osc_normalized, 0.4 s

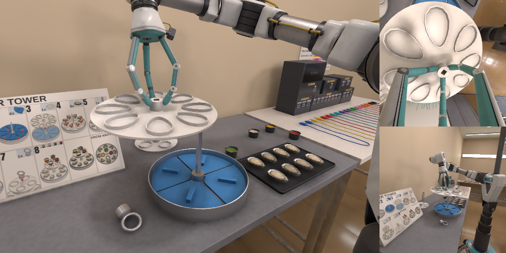R 506 -5 1117, -22 19 -96, -71 64 29, 28, tips 0 -22 198, 20 10 199, -14 9 199. Base. Camera 214 386 1253, 42 -82 -38, -89 -46 1

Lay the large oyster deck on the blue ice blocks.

[-0.227, -0.407, 0.015, 0.042, 0.044, 0.309, 0.85, 0.000, -0.007, 0.004, -0.001, 0.008, -0.005, -0.006, 0.002, -0.006, 0.000, 0.000, 0.000]
